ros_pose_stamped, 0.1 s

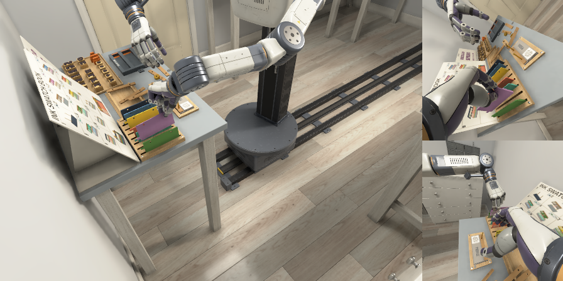R 591 -24 988, -21 44 -87, 72 67 17, 74, tips 15 3 125, 21 91 126, 4 91 125, -12 92 122, -28 94 108. L 724 136 917, 28 -17 -95, 22 97 -11, 0, tips 15 -41 124, 24 -52 125, 6 -53 125, -10 -40 59, -21 -40 53. Base. Camera 1072 717 1467, -46 -51 -72, -69 72 -6
right_pose: {position: {x: 0.5910, y: -0.0239, z: 0.9881}, orientation: {x: -0.368, y: -0.895, z: -0.172, w: 0.185}}
right_gripper: {position: 0.0736}
right_thumb: {thumb_x: 0.0151, thumb_y: 0.0027, thumb_z: 0.1247}
right_index: {index_x: 0.0210, index_y: 0.0912, index_z: 0.1256}
right_middle: {middle_x: 0.0042, middle_y: 0.0913, middle_z: 0.1255}
right_ring: {ring_x: -0.0121, ring_y: 0.0921, ring_z: 0.1216}
right_little: {little_x: -0.0277, little_y: 0.0935, little_z: 0.1076}
left_pose: {position: {x: 0.7239, y: 0.1358, z: 0.9171}, orientation: {x: 0.101, y: 0.981, z: -0.069, w: 0.147}}
left_gripper: {position: 0.0000}
left_thumb: {thumb_x: 0.0151, thumb_y: -0.0410, thumb_z: 0.1238}
left_index: {index_x: 0.0242, index_y: -0.0523, index_z: 0.1250}
left_middle: {middle_x: 0.0063, middle_y: -0.0530, middle_z: 0.1250}
left_ring: {ring_x: -0.0100, ring_y: -0.0404, ring_z: 0.0587}
left_little: {little_x: -0.0213, little_y: -0.0397, little_z: 0.0533}
base: {forward: 0.0000, left: 0.0000, turn_left: 0.000}

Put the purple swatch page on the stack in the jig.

right_pose: {position: {x: 0.5982, y: -0.0139, z: 0.9901}, orientation: {x: -0.368, y: -0.894, z: -0.176, w: 0.183}}
right_gripper: {position: 0.0734}
right_thumb: {thumb_x: 0.0153, thumb_y: 0.0027, thumb_z: 0.1245}
right_index: {index_x: 0.0206, index_y: 0.0914, index_z: 0.1256}
right_middle: {middle_x: 0.0042, middle_y: 0.0909, middle_z: 0.1255}
right_ring: {ring_x: -0.0122, ring_y: 0.0916, ring_z: 0.1217}
right_little: {little_x: -0.0277, little_y: 0.0935, little_z: 0.1078}
left_pose: {position: {x: 0.7084, y: 0.1282, z: 0.9471}, orientation: {x: 0.098, y: 0.982, z: -0.125, w: 0.101}}
left_thumb: {thumb_x: 0.0169, thumb_y: -0.0553, thumb_z: 0.1185}
left_index: {index_x: 0.0224, index_y: -0.0458, index_z: 0.1225}
left_middle: {middle_x: 0.0057, middle_y: -0.0463, middle_z: 0.1215}
left_ring: {ring_x: -0.0100, ring_y: -0.0412, ring_z: 0.0572}
left_little: {little_x: -0.0209, little_y: -0.0398, little_z: 0.0523}
base: {forward: 0.0001, left: 0.0000, turn_left: 0.000}
